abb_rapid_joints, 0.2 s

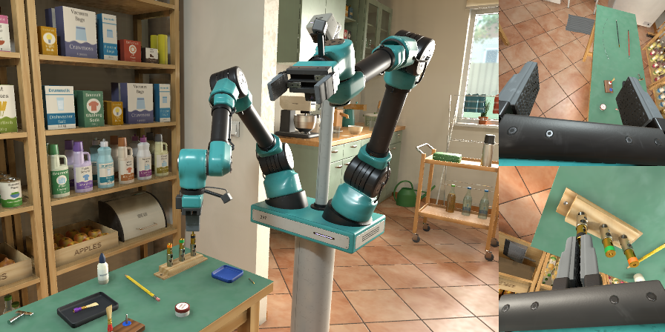R joints -23 49 94 -25 48 88, 650 -34 112, 0 0 -100, 72 69 0, 3. L joints 1 12 102 -107 11 -89, 714 348 512, 92 7 -39, 8 -100 1, 94. Camera 1364 788 518, -74 -64 -20, -65 76 3
T_ROB_R: MoveAbsJ [-22.9,48.6,94.5,-25.2,47.9,88.1], vmax, fine, tool0;
T_ROB_R: g_MoveTo 3.3;
T_ROB_L: MoveAbsJ [0.9,12.2,101.8,-107.2,11.3,-89.0], vmax, fine, tool0;
T_ROB_L: g_MoveTo 94.0;

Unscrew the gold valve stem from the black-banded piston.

T_ROB_R: MoveAbsJ [-22.9,48.6,94.5,-25.2,47.9,62.3], vmax, fine, tool0;
T_ROB_R: g_MoveTo 0.0;
